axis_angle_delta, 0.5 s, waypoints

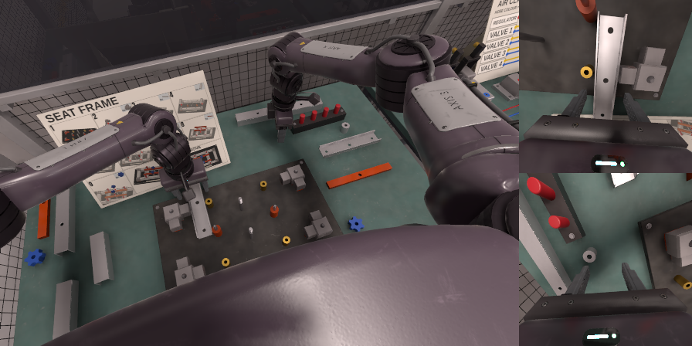R 598 -269 55, 0 1 -100, -96 28 0, 59. L 486 51 42, 0 0 -100, 1 100 0, 68. Base. Head -20 60. Camera 121 -24 707, 47 -17 -87, -34 -94 0

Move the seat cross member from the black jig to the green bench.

right position: 0.1 0.0 -0.1
left position: -0.1 -0.1 -2.8; rotation: 0.62 -0.23 -0.75 0.6
base: 0.0 0.0 0.0
